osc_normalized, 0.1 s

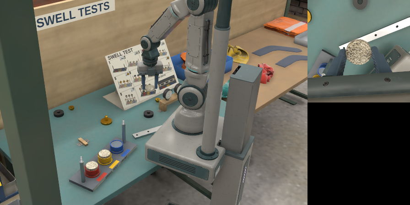R 312 -87 1068, 0 -1 -100, -78 -63 1, 47. Base. Camera -439 1325 1967, 39 -76 -53, -88 -47 2

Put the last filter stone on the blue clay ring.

[0.029, 0.158, 0.048, 0.000, 0.000, 0.000, 0.31, 0.000, 0.000, 0.000]
